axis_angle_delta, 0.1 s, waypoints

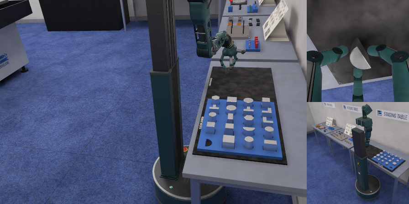R 207 399 871, 0 0 -100, -66 -75 0, 43, tips 0 -30 152, 26 15 152, -26 15 153. Base. Camera 363 -1426 1708, -32 79 -51, 94 32 -10

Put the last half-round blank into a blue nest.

position: 0.0 0.0 0.0; rotation: -0.73 0.65 -0.22 0.5; gripper: 2.6; thumb: 0.0 1.0 0.0; index: -0.9 -0.5 0.0; middle: 1.0 -0.6 0.0
base: 0.1 0.0 0.0
